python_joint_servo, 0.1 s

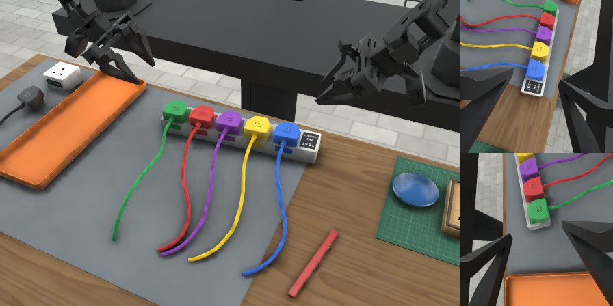R joints 31 20 103 47 51 85, 396 -138 895, -8 60 -79, 99 12 -1, 66. L joints 20 -1 129 57 43 76, 358 237 925, 13 -66 -74, -99 -13 -6, 60. Camera 997 360 1384, -64 -32 -70, -43 90 -2
right.servo_j([0.535, 0.353, 1.800, 0.814, 0.882, 1.491])
right.gripper.move(0.066)
left.servo_j([0.351, -0.023, 2.257, 0.994, 0.751, 1.327])
left.gripper.move(0.060)

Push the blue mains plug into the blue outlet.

finish()
